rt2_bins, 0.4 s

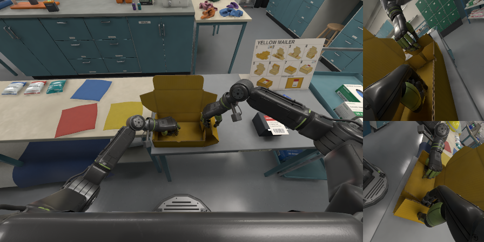R 454 -144 897, -4 -19 -98, 18 96 -20, 16, tips 15 32 124, 21 62 125, 4 63 125, -13 63 122, -27 65 109. L 455 30 815, 10 -32 -94, -28 90 -33, 0, tips 21 -44 80, 17 -49 125, 6 -43 74, -10 -40 66, -22 -38 60. Base. Head 0 54. Camera 93 0 1430, 59 0 -81, 0 -100 0

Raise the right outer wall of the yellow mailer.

0 128 137 158 142 124 128 150 128 121 128 128 135 128 128 135 128 128 136 128 128 136 128 128 128 128 128 128 128 255 128 128 128 128 129 128 128 128 128 128 128 128 128 128 128 128 128 128 128 128
